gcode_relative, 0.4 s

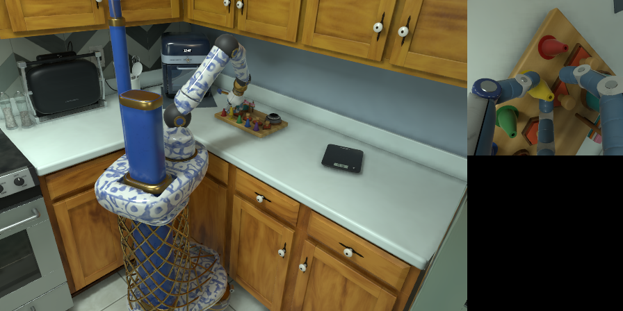R 560 -23 81, 35 38 -85, 93 -25 27, 26, tips 0 -15 146, 23 13 147, -18 12 149. Base. Camera -1049 -700 795, 81 32 -50, 40 -92 4

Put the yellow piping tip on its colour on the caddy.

G91 G1 X0.1 Y-0.9 Z-4.8 A0.2 B-0.1 C-0.2 S11.9
